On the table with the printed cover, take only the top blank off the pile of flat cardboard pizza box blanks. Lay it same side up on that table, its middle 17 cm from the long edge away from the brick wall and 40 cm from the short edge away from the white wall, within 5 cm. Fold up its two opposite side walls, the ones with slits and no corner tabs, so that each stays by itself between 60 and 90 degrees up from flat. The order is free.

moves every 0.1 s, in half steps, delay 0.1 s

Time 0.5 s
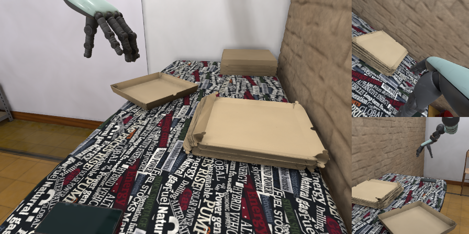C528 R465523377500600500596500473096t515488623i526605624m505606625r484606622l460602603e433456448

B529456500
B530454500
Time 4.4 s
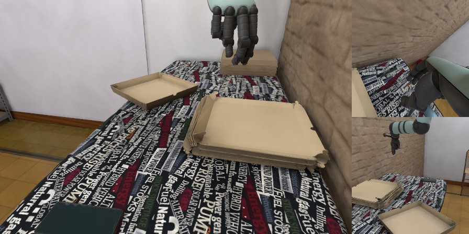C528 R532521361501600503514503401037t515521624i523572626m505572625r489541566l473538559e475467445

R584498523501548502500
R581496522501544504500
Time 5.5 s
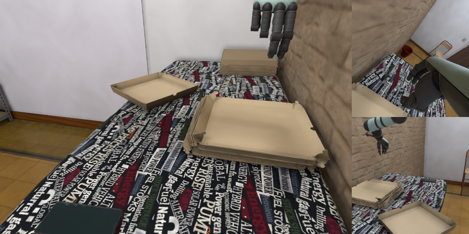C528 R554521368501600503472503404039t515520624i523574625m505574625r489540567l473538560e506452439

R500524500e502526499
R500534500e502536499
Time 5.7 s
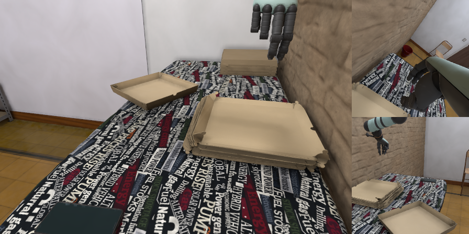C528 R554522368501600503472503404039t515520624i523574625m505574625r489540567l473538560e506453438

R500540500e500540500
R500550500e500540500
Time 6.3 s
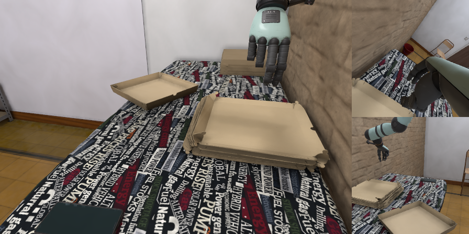C528 R554536368501600503472503404039t515520624i523574625m505574625r489540567l473538560e505466438

R500540500e500540500
R500538500e500540500
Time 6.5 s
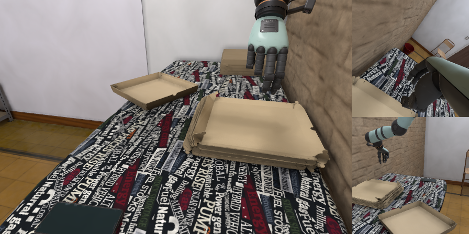C528 R554541368501600503472503404039t515520624i523574625m505574625r489540567l473538560e505471438

R500540500e500540500
R500542500e500540500
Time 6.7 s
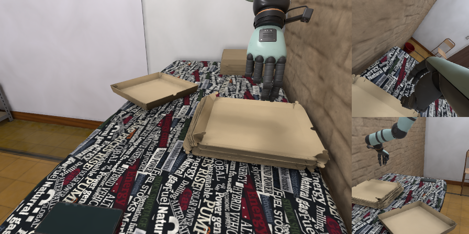C528 R554545368501600503472503404039t515520624i523574625m505574625r489540567l473538560e505475438

R500538500e500540500
R500538500e500540500
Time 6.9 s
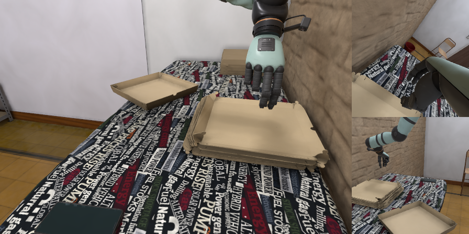C528 R554550368501600503472503404039t515520624i523574625m505574625r489540567l473538560e505480438

R500540500e500540500
R500538500e502540499
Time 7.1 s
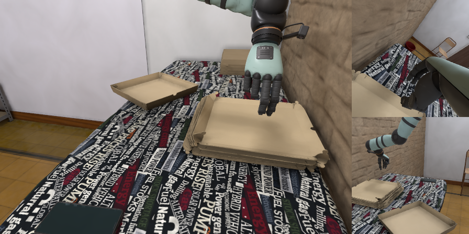C528 R554554368501600503472503404039t515520624i523574625m505574625r489540567l473538560e505484438

R500538500e502540499
R500540500e500540500
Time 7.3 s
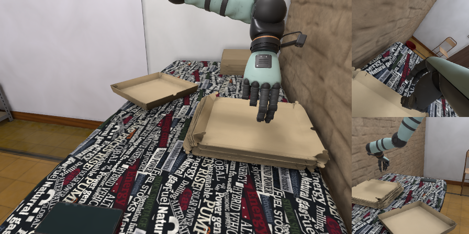C528 R554559368501600503472503404039t515520624i523574625m505574625r489540567l473538560e505489438

R500540500e500540500
R500540500e500540500
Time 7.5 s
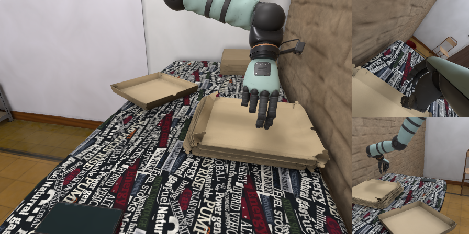C528 R554563368501600503472503404039t515520624i523574625m505574625r489540567l473538560e505493438

R500538500e502540499
R500530500e502540499
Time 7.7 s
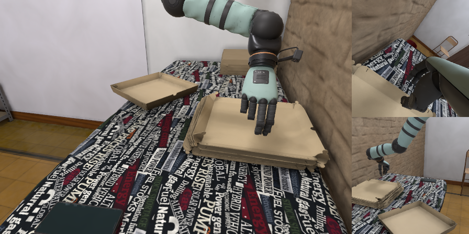C528 R554568368501600503472503404039t515520624i523574625m505574625r489540567l473538560e505498438

R500518500e502528499
Re502510499
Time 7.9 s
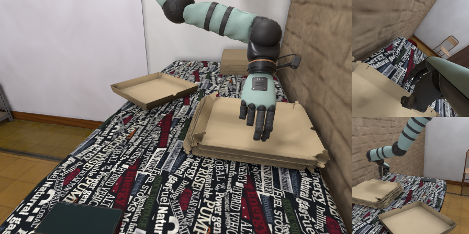C528 R554571368501600503472503404039t515520624i523574625m505574625r489540567l473538560e506502438

hold
R500502500
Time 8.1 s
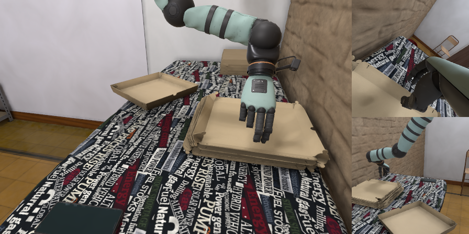C528 R554572368501600503472503404039t515520624i523574625m505574625r489540567l473538560e506504438

hold
hold
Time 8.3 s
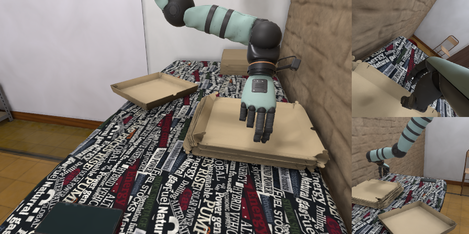C528 R554572368501600503472503404039t515520624i523574625m505574625r489540567l473538560e506504438

R502520493
R503540489500502500500
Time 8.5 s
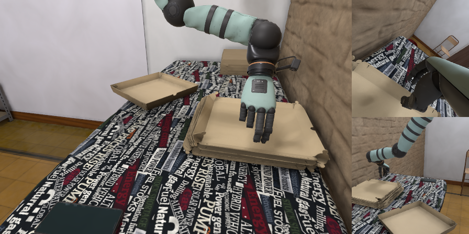C528 R554572368501600503472503404039t515520624i523574625m505574625r489540567l473538560e506504439

R502544493494502502500
R502540501490500503500
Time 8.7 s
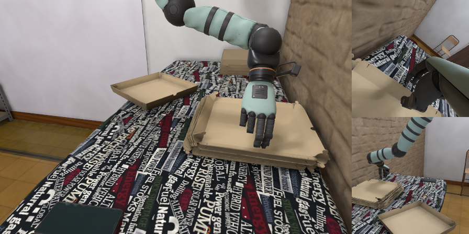C528 R554577367501600503471503404039t515520624i523574625m505574625r489540567l473538560e506503437

R502534506
R500522500498500499500
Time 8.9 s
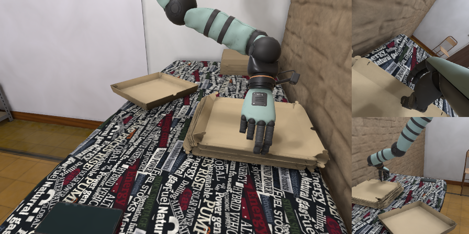C528 R554581367499600500471500404039t515520624i523574625m505574625r489540567l473538560e507502438

R499510498
hold
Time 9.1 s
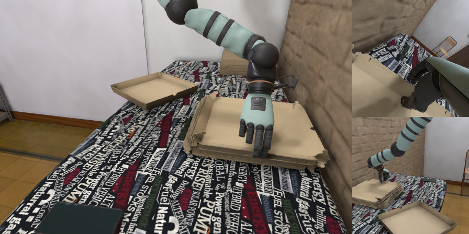C528 R554584367500600499471499404039t515520624i523574625m505574625r489540567l473538560e508502438

R500502500
hold
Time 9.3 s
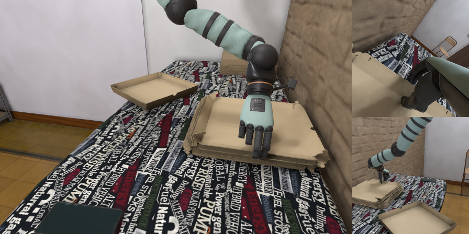C528 R554584367500600499471499404039t515520624i523574625m505574625r489540567l473538560e507502438

hold
R500504500
R500508500
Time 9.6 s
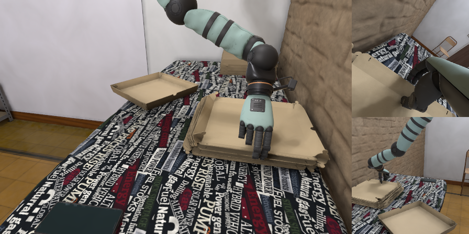C528 R554584367500600499471499404039t515520624i523574625m505574625r489540567l473538560e507502438

R500506500
hold
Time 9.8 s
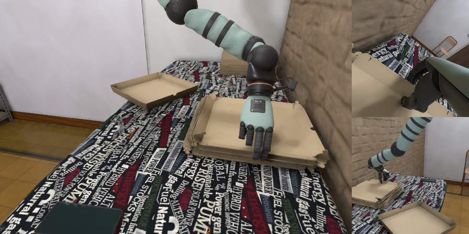C528 R555585366500600499471499404039t514520624i523574625m505574625r489540567l473538560e508502437

hold
R499504502t501503500i500497500m500497500
R499502502499500502500t501505500i500495500m500496500
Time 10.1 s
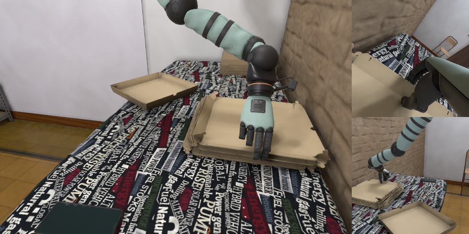C528 R555585366500600499471499404039t514520624i523574625m505574625r489540567l473538560e507502437

R499502504m500496500
R499502504i500495500m500496500
